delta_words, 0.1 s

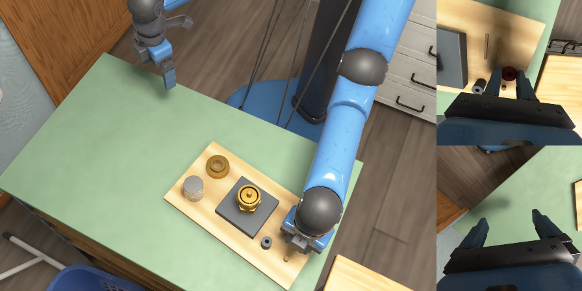R -155 836 670, 0 100 0, 59 0 -81, 94. L 178 924 252, 0 100 0, 83 0 -56, 33. Camera 957, 0 88 48, 100 0 0

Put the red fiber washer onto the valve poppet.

R right 0 L left 14 up 31 away 11 close 6
